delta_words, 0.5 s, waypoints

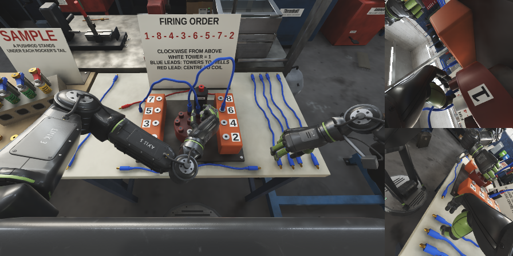R 318 518 217, 1 100 1, -100 1 0, 40, tips 15 19 124, 24 74 125, 6 74 125, -10 40 66, -21 39 59. L 26 430 345, -26 9 96, -96 4 -27, 22, tips 15 -28 124, 23 -65 126, 6 -65 125, -10 -40 62, -22 -39 57. Base. Head 0 57. Camera 1429, 0 84 54, 100 0 0

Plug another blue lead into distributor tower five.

R right 0t500500500i500501500m500500500r500500500l500500500 L left 3 down 3 tipnear 1 ccw 1 tipleft 1 close 1t500500500i500500500m500500500r500500504l500500502 B500500500
